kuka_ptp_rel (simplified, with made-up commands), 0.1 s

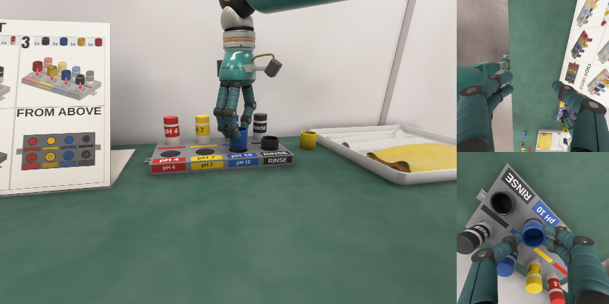R joints 104 42 -73 64 -90 89 89, 619 -131 890, 0 -1 -100, -71 71 -1, 30, tips 0 -24 145, 12 24 147, -12 23 146. L joints 129 87 -66 114 -55 110 63, 369 249 1152, 0 1 -100, 100 -1 0, 64, tips 0 41 145, 12 -40 147, -12 -40 147. Torso joints 425. Base. Head -12 20. Camera 193 -19 999, 92 -20 -34, -21 -98 0

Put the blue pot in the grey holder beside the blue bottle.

R: PTP_REL {A1 -0.10, A2 -0.06, A3 -0.03, A4 -0.03, A5 -0.06, A6 -0.12, A7 0.00}
R: GRIP(15.1)
L: GRIP(64.9)
